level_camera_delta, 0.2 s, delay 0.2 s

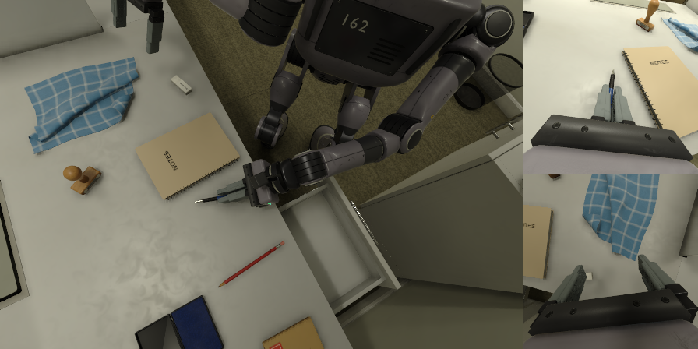R -239 470 491, -29 90 -32, -78 -3 62, 94. L -20 570 135, -82 54 -17, -21 -1 98, 9. Camera 848, 11 94 32, 99 -12 0

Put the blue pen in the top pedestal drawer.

R500500500 L511486504501502500491
